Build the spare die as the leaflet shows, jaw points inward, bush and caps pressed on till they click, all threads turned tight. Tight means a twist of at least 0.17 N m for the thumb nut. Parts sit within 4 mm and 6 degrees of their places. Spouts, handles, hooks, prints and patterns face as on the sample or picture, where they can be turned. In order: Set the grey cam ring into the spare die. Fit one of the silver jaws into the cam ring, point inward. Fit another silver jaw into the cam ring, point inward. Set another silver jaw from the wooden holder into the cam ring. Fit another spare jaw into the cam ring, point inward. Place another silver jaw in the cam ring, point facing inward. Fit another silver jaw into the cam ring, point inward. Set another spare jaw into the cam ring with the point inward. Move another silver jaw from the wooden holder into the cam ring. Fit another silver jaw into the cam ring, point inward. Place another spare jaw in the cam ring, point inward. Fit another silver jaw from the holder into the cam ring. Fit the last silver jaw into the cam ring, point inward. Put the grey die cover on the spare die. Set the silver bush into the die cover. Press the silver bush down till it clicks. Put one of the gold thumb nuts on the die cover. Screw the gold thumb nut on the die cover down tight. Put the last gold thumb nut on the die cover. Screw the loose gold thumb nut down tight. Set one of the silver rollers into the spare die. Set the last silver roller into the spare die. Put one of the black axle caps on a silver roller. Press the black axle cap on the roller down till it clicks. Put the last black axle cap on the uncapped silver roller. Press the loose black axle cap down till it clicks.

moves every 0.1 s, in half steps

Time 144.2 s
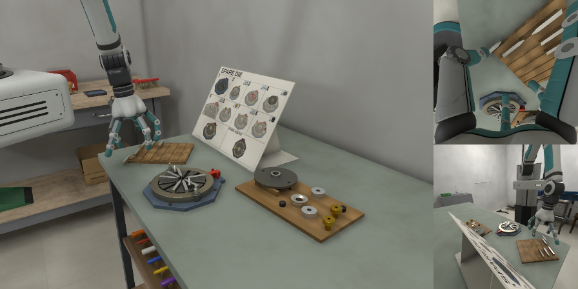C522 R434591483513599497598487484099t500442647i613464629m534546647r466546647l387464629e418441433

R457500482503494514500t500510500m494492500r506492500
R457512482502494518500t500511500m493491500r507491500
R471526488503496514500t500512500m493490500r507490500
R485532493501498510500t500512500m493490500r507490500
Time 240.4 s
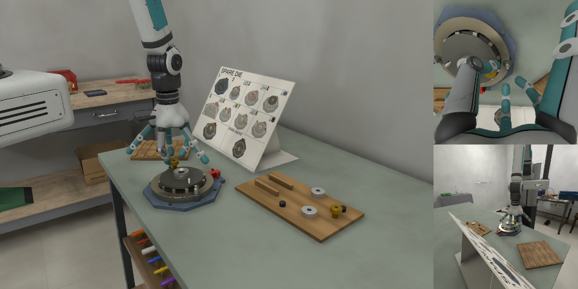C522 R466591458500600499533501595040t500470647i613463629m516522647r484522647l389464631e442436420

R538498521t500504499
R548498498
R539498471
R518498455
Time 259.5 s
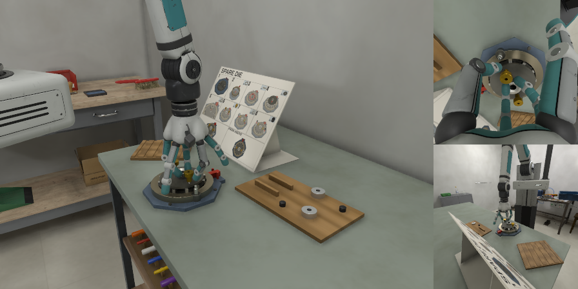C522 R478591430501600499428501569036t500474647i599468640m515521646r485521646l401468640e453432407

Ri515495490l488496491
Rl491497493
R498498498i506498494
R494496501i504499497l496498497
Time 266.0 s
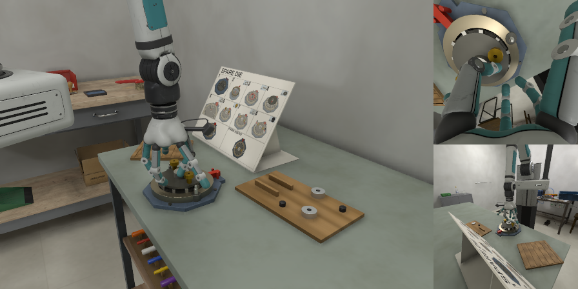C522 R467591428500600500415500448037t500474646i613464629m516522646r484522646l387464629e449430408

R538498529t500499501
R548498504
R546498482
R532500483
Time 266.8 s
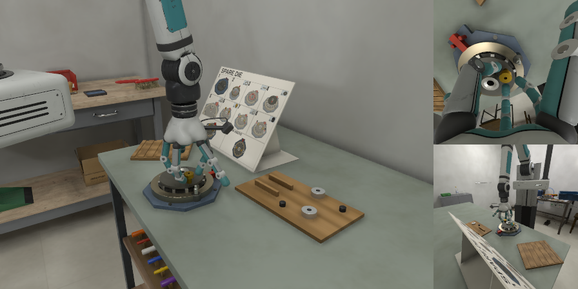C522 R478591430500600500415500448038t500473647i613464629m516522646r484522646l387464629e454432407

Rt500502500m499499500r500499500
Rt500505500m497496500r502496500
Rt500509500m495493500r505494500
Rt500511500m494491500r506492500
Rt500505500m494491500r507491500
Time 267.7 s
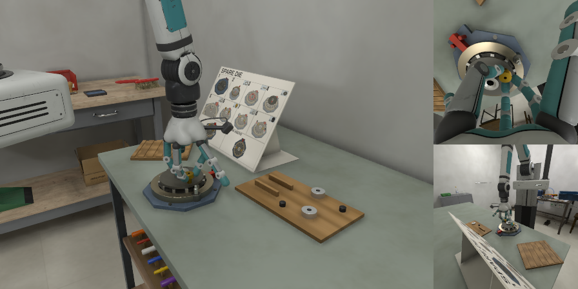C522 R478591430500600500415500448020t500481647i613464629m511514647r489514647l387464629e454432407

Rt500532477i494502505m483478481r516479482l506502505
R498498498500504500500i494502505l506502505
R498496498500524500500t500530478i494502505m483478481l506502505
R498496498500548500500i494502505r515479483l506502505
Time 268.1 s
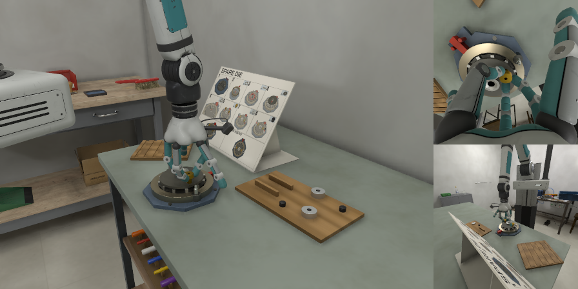C522 R478591430500600500411500454017t500484646i605466636m511513646r490514646l394466635e454432407

R498496498500572500500i494502504l506502504
R498496498500588500500t500529479i494502504l506502504
R498496498500580500500i495502503l505502503
R498496496500562500500i494502504m481479481r514478483l506502504
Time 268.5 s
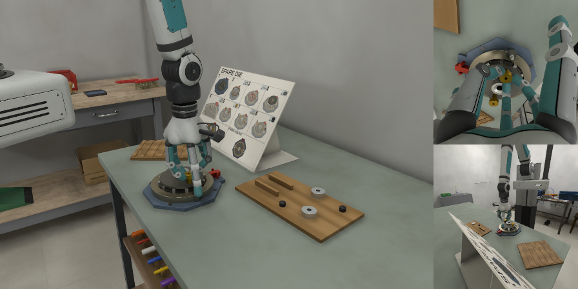C522 R478591430500600500400500509017t500484646i599468640m512512646r492514646l401468640e454432407

R498496496500536500500
R498496496500514502500i495501503m479480481r512477483l505502503
hold
Ri499500500
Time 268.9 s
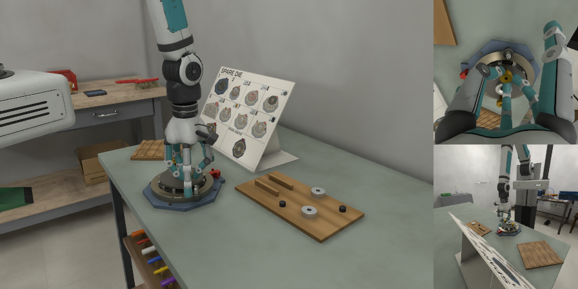C522 R478591430500600500403500525017t500484646i593470644m513512646r492515646l407470644e454433407

R496496496500504500500
R496496496500518500500t501529479i499500500m478481481l501500500
R498496496500532500500t501529479i498501501r511477483
R498496496500538500500
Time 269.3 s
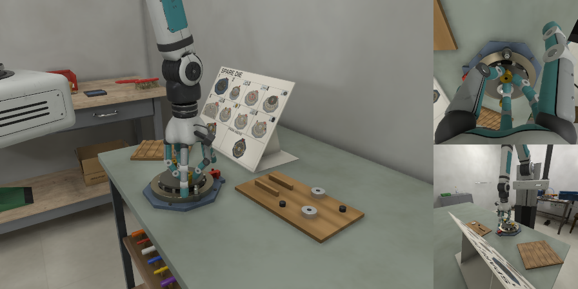C522 R478591430500600500407500536017t500484646i592470644m513512646r492515646l408470644e454432407

R496496496500538500500t501529479i497501501m477481480l503501501
R496496496500526500500
hold
hold
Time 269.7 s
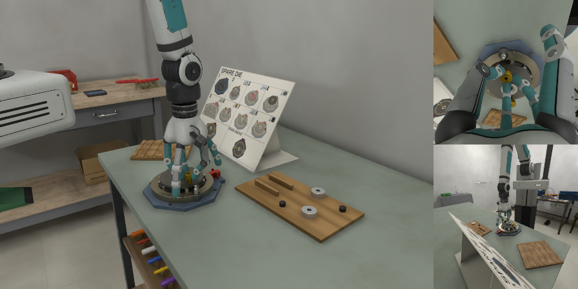C522 R478591430500600500415500552017t500484646i589471645m513512646r492515646l411471645e454432407

Rt501523485m484484486r509482488
Rt500508496m493495496r503493497
Rt500499500m500501500r499500500
Rr499500500
R498498496t500500499r499500499
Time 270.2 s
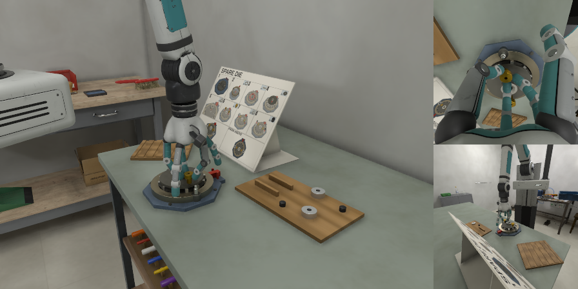C522 R478591430500600500415500552022t500481647i589471645m514513647r492516646l411471645e454432407

Rt500500499m500501499r499500499
Rt500498499m501503499r498502499
Rt500496500i508497496m502505500r496503500l492497496
Rt500495499i513496492m501505500r496503500l487496492
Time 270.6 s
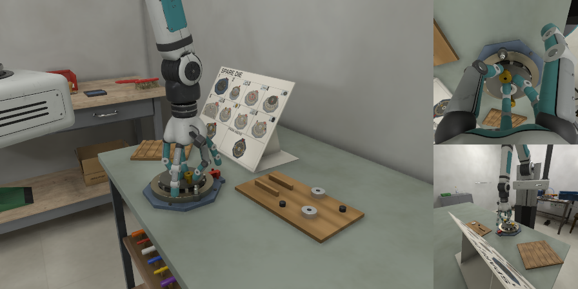C522 R478591430500600500415500553028t500478646i592470643m515516646r489518646l408470644e454432407

Rt500497500i513496492m500503501r497501501l487496492
R500496500i513496491l487496491
R500484498i510497493m499501500l491497493
R498472498l493497495
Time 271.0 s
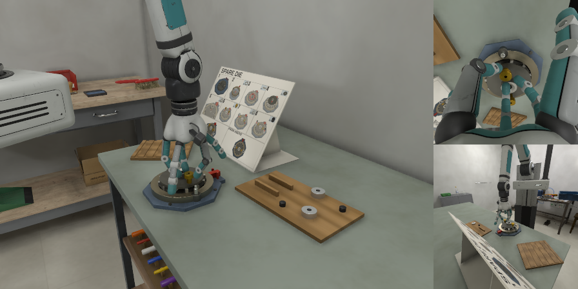C522 R478589430500600500415500553031t500476646i607465634m514519647r487519647l394466634e453431406

R498476498i506498495l495498496
Ri505498496l496499497
Ri504499497l496499497
hold
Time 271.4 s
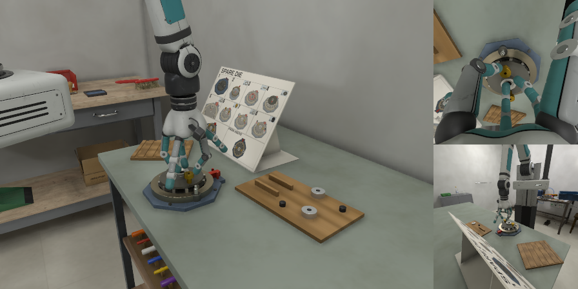C522 R478587430500600500415500553031t500476646i613463629m514519646r487519647l388464630e452429405

R502498496t500498500m501502500r498502500
R519490490t500496500m502504500r497504500
R540486483
R571492472r498502500
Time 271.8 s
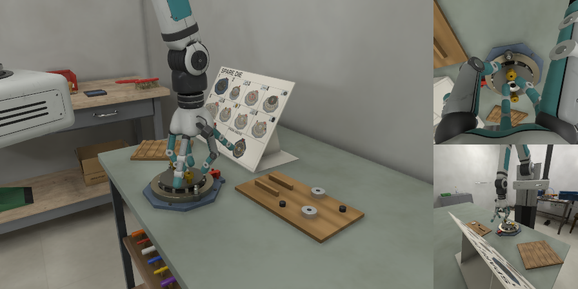C522 R484586428500600500415500553039t500473646i613463629m516522646r484522647l387463629e453429402

R595502464
R608510459
R608512457500498500500
R608512457
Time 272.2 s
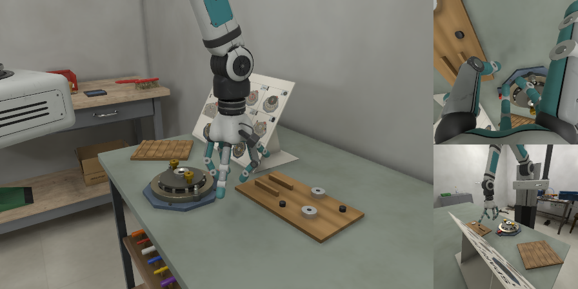C522 R507588419499600500415499552040t500472646i613464629m516523646r484522647l387463629e464434396

R608512459
R606512459
R606512459
R606514461
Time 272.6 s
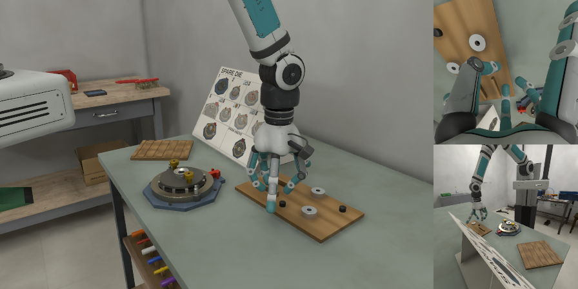C522 R531591410499600500415499552040t500472646i613464629m516523646r484522647l387463629e475444389

R600516462
R577520470
R550520480
R523512490
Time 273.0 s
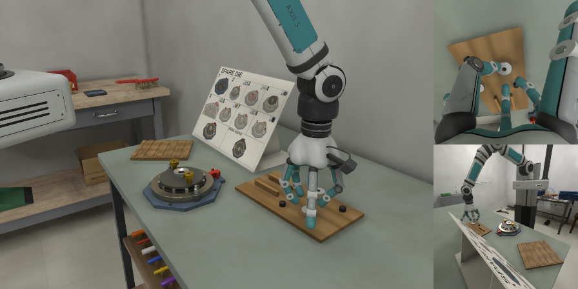C522 R546596404499600500415499552040t500472646i613464629m516523646r484522647l387463629e483454385

hold
hold
hold
hold
hold
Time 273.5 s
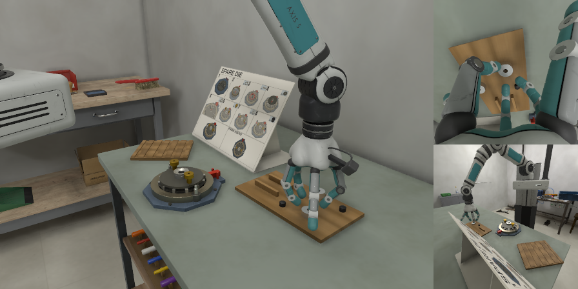C522 R546596404500600500415500552040t500472646i613464629m516523646r484522647l387463629e484455385

hold
R496496502
hold
hold
hold
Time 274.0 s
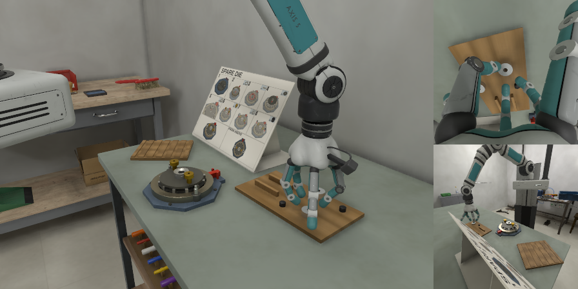C522 R546595404500600500415500552040t500472646i613464629m516523646r484522647l387463629e483455385

R498516498
R498532498
R498530500
R498518500
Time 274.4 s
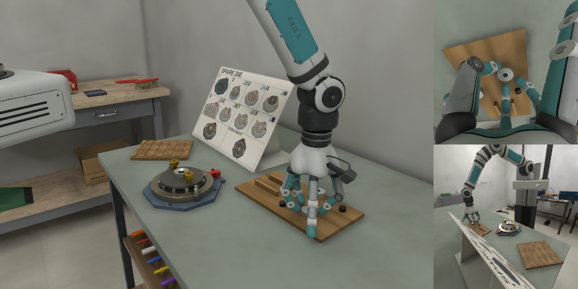C522 R546600404500600500415500552040t500472646i613464629m516523646r484522647l387463629e485459386

R498508500
hold
hold
hold
Rt500505501m498497500r502497500
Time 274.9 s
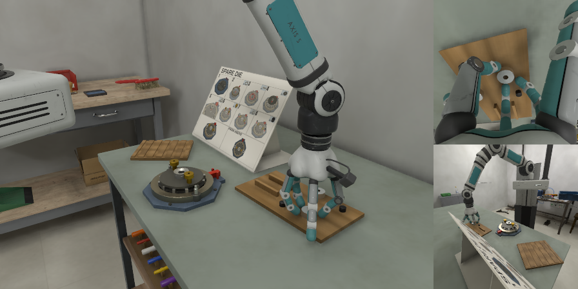C522 R546602404500600500415500552039t500472646i613464629m516523646r484522647l387463629e485460386

hold
Rt500505500
Rt500504499m498497500r502497500
Rm498497500r502497500
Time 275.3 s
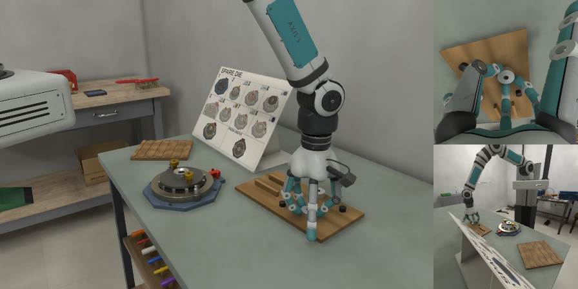C522 R546602404500600500415500552031t500478647i613464629m514520647r486520647l387463629e485459386

Rt500503499m498497500
Rt500504499m498497500r502497500
Rt500506499m498497500
Rt500507499r503497500
Rt500507498m498496499
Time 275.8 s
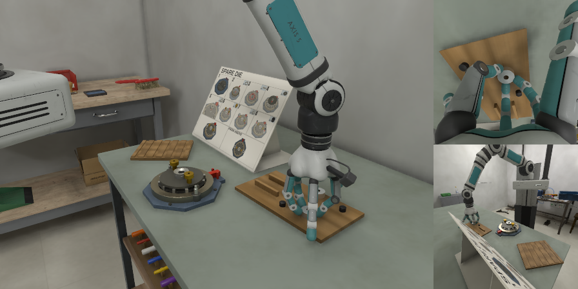C522 R546602404500600500415500552029t500479648i613464629m513519648r486519648l387463629e485459386

Rt500508497m497495498r504495498
R496500500t500507496m497494497r505494497
R496498500
R496482498
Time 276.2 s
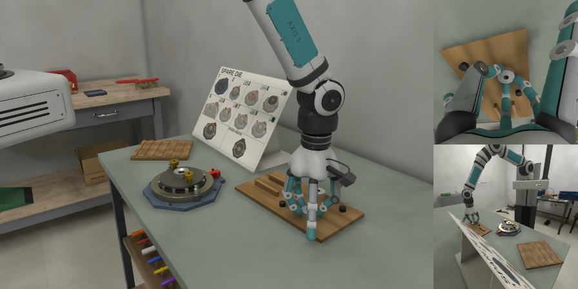C522 R546601404500600500415500552028t500479647i613464629m514518648r487519648l387463629e485459386

R498458498
R500428500
R494412501
R483420509500498500500
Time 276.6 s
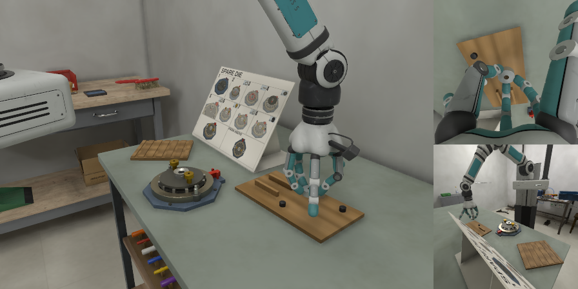C522 R546586405500600500415500552028t500480647i613464629m514518648r488519648l387463629e481450385

R466444517500496500500
R443470533500492500500
R422490546500486500500
R411498551500482500500
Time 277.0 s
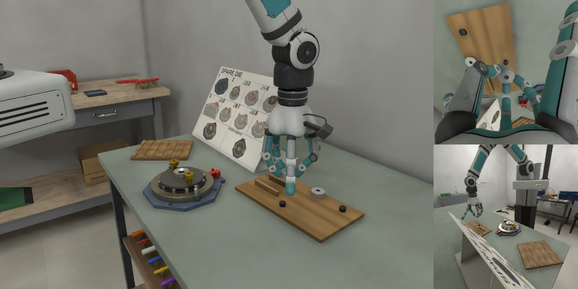C522 R533581413501600500411500545028t500479647i613464629m514518648r488519648l387463629e473440388

R409498551500480502500
R411498551500478502500
R413498551500478500500
R411498551500478500500
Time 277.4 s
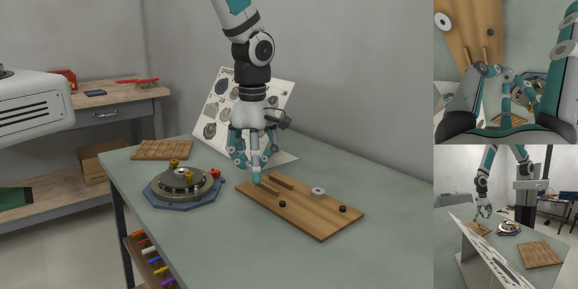C522 R514581424501600500405501530028t500479647i613464629m514518648r488519648l387463629e465435395

R411498551502478500500
R412498549502478502500
R414498549500480502500
R413498551500480500500
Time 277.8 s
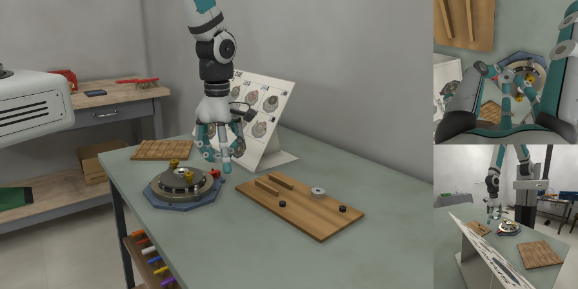C522 R495581436500600500401500514028t500479647i613464629m514518648r488519648l387463629e456431402

R413498551500478500500
R414498549500478502500
R414498549502480502500
R413498551502484500500
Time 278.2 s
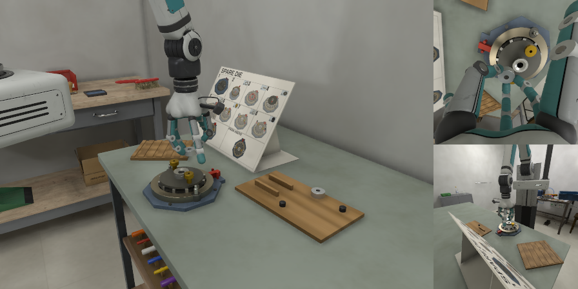C522 R476581448500600500400500498028t500480647i613464629m514518648r488519648l387463629e446429409

R416502547502488500500
R431514538
R452528526500498502500
R477540512
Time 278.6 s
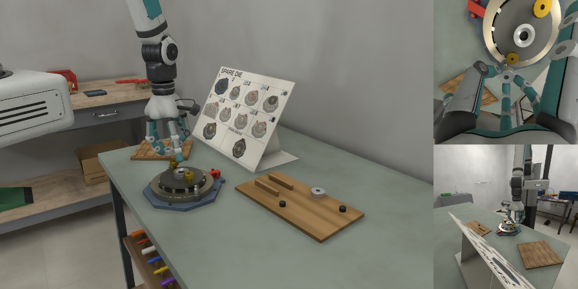C522 R462585456500600499400500494028t500480647i613464629m514518648r488519648l387463629e439431416

R494546503
R500530498
hold
hold
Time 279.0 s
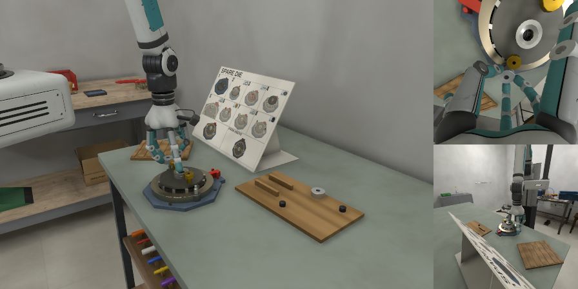C522 R462591456500600500400500494028t500480647i613464629m514518648r488519648l387463629e441435420

hold
hold
R502498496
R504498496
hold
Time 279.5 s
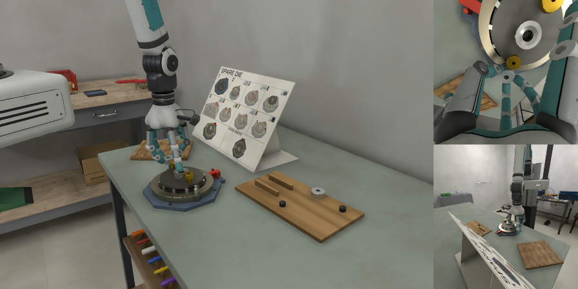C522 R463591456500600500400500494028t500480647i613464629m514518648r488519648l387463629e441435420

hold
hold
R502502498500500502500
R502504498501500506500
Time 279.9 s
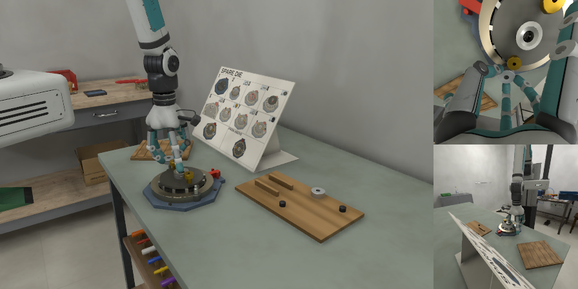C522 R463591456499600500400499494028t500480647i613464629m514518648r488519648l387463629e442435420

R502512498
R502518498500500502500
R500524498
R500522498
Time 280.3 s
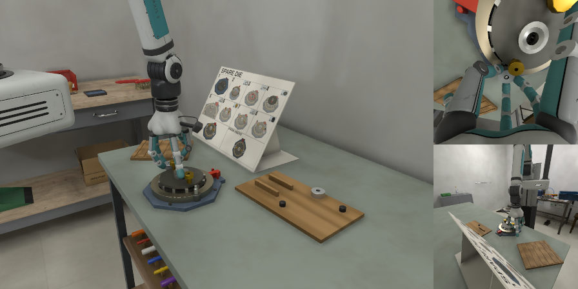C522 R463596456497600500400497494028t500480647i613464629m514518648r488519648l387463629e444439422

R500512498
hold
hold
R500498496500498500500t500500499m498499499r500498499
Rt500500499m499500500r500499500
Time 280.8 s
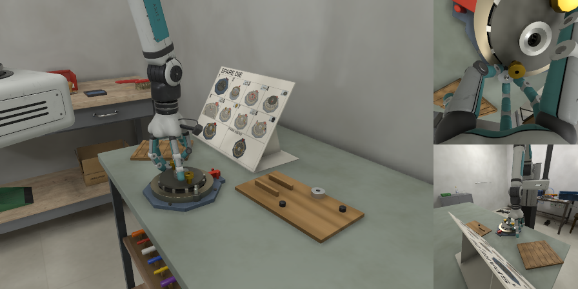C522 R463597456497600500400497494029t500478647i613464629m514518648r487519648l387463629e444440423

Rt500501500m500501500r500501500
Rt500501500m501500500r500501500
Rt500499500m501501500
Rr500501500
